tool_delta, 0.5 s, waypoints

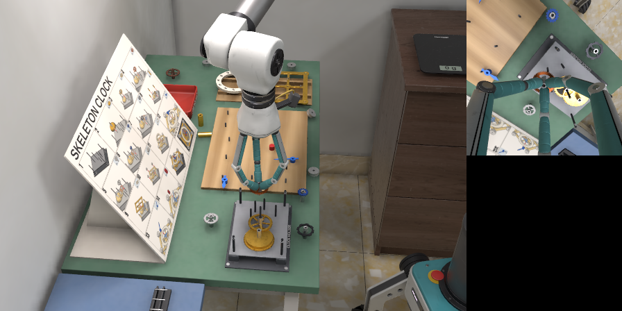R 35 848 916, 1 100 1, 7 0 -100, 3, tips 0 -9 199, 7 4 199, -6 4 199. Base. Camera 946, -1 65 76, 100 2 0

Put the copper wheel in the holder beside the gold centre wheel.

R481528505499499500497t500510496i490493495m510492495 B500500500
